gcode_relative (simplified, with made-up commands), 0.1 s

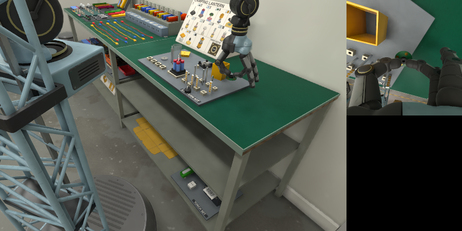R 555 -464 873, 0 -3 -100, -19 -98 3, 9, tips 0 -19 158, 30 98 175, 0 14 160, -30 98 175. Camera -335 -523 1288, 75 27 -60, 36 -93 2

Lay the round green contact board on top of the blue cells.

G91 G1 X3.7 Y19.9 Z10.6 A-0.2 B0.2 C3.4 S0.0
